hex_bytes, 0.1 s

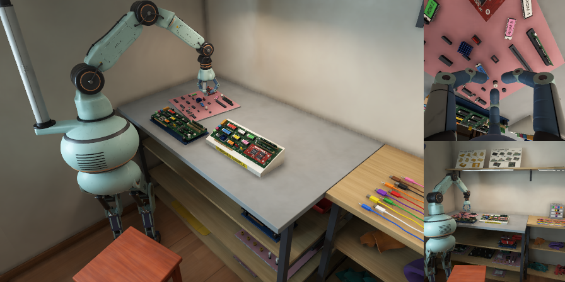R -69 729 1560, -1 100 -1, 74 0 -67, 28, tips 0 -22 132, 19 11 132, -19 11 132. Base. Camera 805, -3 55 83, 100 6 0

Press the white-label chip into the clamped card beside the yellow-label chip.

9588688068037FD5AECD5800800800800800800800800800800800800
